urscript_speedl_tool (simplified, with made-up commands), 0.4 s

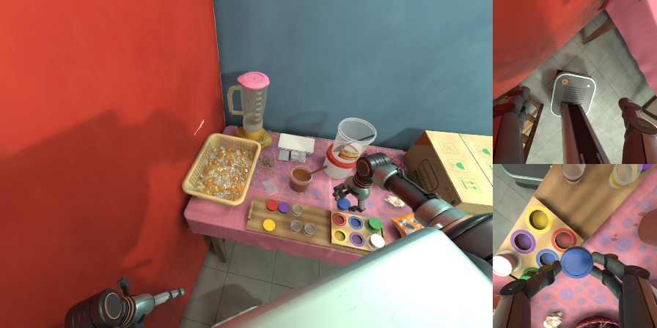R 379 757 404, 0 100 0, -52 0 85, 40, tips 0 -27 144, 12 31 147, -12 29 146. L -249 733 63, 15 98 12, 83 -19 52, 126, tips 0 75 145, 12 -74 147, -12 -74 147. Base. Camera 863, 0 79 62, 100 0 0

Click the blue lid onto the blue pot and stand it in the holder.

right: speedl(in_tool([-0.044, -0.108, 0.001, 0.00, -0.01, 1.33]), a=5)
right: rq_move(205)
right: set_thumb([0.000, 0.000, 0.000])
right: set_index([0.000, 0.000, 0.000])
right: set_middle([0.000, 0.000, 0.000])
left: speedl(in_tool([-0.001, 0.000, 0.000, 0.00, 0.00, 0.00]), a=5)
left: rq_move(0)
left: set_thumb([0.000, 0.000, 0.000])
left: set_index([0.000, 0.000, 0.000])
left: set_middle([0.000, 0.000, 0.000])
set_base([0.000, 0.000, 0.000])
